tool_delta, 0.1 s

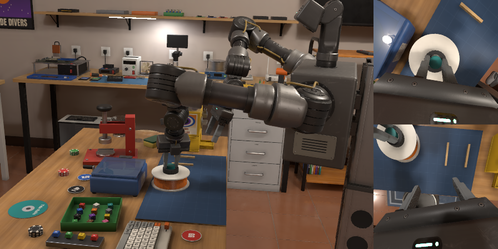R 113 488 1492, -34 94 -2, -20 -5 98, 80. L -40 557 1355, -8 94 33, 97 0 25, 30. Camera 643, 1 29 96, 100 -3 0

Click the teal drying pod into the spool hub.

R500500500 L500500500500500500520
